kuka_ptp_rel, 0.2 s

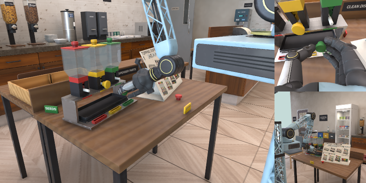R joints -17 59 5 142 3 -79 94, 581 197 102, 80 27 -54, 25 -96 -11, 33, tips 0 -27 176, 30 21 178, 0 29 179, -30 23 178. Torso joints 614. Base. Camera -181 686 409, 76 -56 -33, -59 -81 -1

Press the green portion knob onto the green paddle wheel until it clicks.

PTP_REL {A1 0.25, A2 3.25, A3 -4.46, A4 1.08, A5 -5.03, A6 -12.73, A7 -2.46}
GRIP(17.5)
SET_middle({middle_x 0.0, middle_y 0.9, middle_z 0.3})
SET_torso({t1 -0.9})
